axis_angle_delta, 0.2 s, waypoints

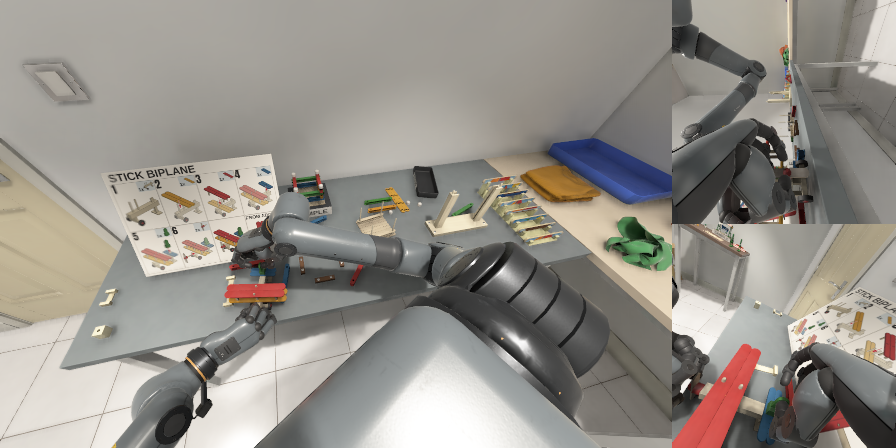R 493 -79 78, -4 12 -99, 74 67 6, 11, tips 18 26 107, 25 63 109, 6 44 75, -13 40 66. L 396 -22 39, 68 -51 -52, 41 86 -31, 9, tips 17 -29 108, 26 -64 109, 6 -44 75, -13 -40 66. Base. Camera 112 -49 607, 52 -41 -75, -62 -78 0

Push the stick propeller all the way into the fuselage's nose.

right position: -0.4 -0.3 3.7; gripper: 0.7; thumb: -0.1 0.4 0.1; index: 0.0 0.1 0.0; middle: 0.0 0.0 0.0; ring: 0.0 0.0 -0.1
left position: -1.4 0.6 1.1; rotation: -0.39 -0.70 0.60 0.1; gripper: 0.9; thumb: 0.0 0.0 0.0; index: 0.0 0.0 0.0; middle: 0.0 0.0 0.0; ring: 0.0 0.1 -0.1
base: 0.0 0.0 0.0
